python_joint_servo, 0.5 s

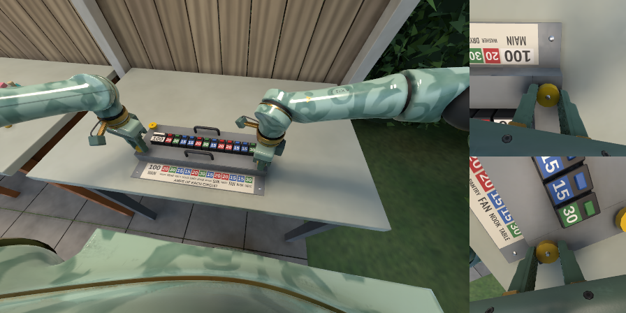R joints 102 17 -109 105 -115 85 -16, 415 -36 60, 0 0 -100, 98 -19 1, 29. L joints 97 74 -105 112 112 -92 54, 412 385 60, -1 0 -100, 21 98 0, 28. Torso joints 328. Base. Head 9 56. Camera 140 11 492, 55 9 -83, 15 -99 0
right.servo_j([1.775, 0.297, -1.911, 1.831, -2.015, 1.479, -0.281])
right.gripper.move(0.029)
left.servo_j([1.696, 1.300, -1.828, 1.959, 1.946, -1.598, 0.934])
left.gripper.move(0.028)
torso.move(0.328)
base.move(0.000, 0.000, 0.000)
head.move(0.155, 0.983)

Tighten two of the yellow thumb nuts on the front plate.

right.servo_j([1.670, 0.323, -1.793, 1.827, -2.145, 1.621, 0.746])
right.gripper.move(0.021)
left.servo_j([1.619, 1.303, -1.736, 1.956, 1.948, -1.632, -0.137])
left.gripper.move(0.020)
head.move(0.152, 0.982)
